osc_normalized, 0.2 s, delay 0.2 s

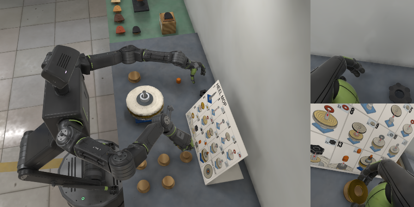R 548 -239 884, 1 0 -100, 90 -43 1, 44, tips 15 16 124, 24 76 125, 6 74 125, -10 41 57, -22 41 52. L 730 185 884, 19 -23 -95, -78 -63 -1, 70, tips 15 -4 124, 24 -89 125, 6 -89 125, -10 -40 66, -21 -39 60. Base. Camera 336 -920 2182, 7 59 -80, 99 -15 -2

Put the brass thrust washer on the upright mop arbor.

[-0.136, 0.224, 0.134, 0.008, 0.013, 0.036, 0.40, -0.001, -0.022, 0.003, 0.000, 0.007, 0.001, 0.000, 0.007, -0.004, 0.000, 0.006, -0.003, 0.000, 0.000, 0.000, 0.000, 0.002, 0.000, 0.000, 0.000, 0.000, -0.46, 0.000, 0.000, 0.000, 0.000, 0.000, 0.000, 0.000, 0.000, 0.000, 0.000, 0.000, 0.000, 0.000, 0.000, 0.000, 0.000, 0.000, 0.000]
